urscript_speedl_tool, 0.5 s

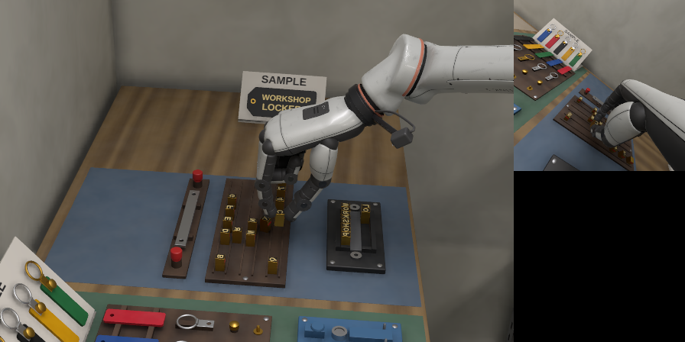R 55 720 1097, -19 98 0, -98 -19 2, 0, tips 21 51 176, 23 81 178, 9 63 91, -14 58 81, -31 59 73. Base. Camera 799, 1 51 86, 100 -3 0

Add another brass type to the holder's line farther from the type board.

speedl(in_tool([-0.078, -0.197, -0.034, 0.01, -0.01, 0.14]), a=5)
rq_move(255)
set_thumb([0.000, 0.000, 0.000])
set_index([0.000, 0.000, 0.000])
set_middle([0.000, 0.004, -0.002])
set_ring([-0.001, 0.006, -0.003])
set_little([0.000, 0.001, -0.002])
set_base([0.000, 0.000, 0.000])
